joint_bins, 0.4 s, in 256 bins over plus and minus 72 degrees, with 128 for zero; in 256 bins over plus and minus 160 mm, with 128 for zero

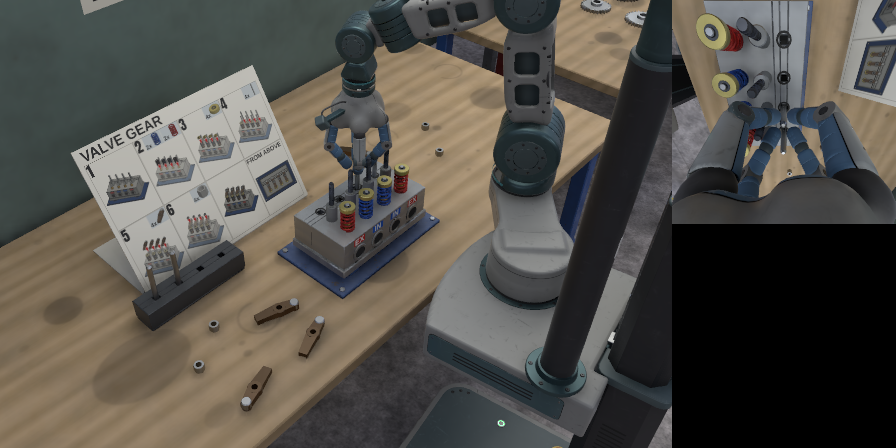R joints 59 -76 2 118 0 60 70, 443 -50 165, 0 0 -100, 60 -80 0, 19, tips 0 -19 157, 19 0 157, 0 19 158, -19 0 157. Torso joints 586. Base. Camera -172 883 996, 43 -61 -67, -82 -58 -1

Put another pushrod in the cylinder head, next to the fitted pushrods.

124 130 123 119 128 142 130 32 128 127 129 128 128 128 128 128 128 128 128 128 128 128 128 128
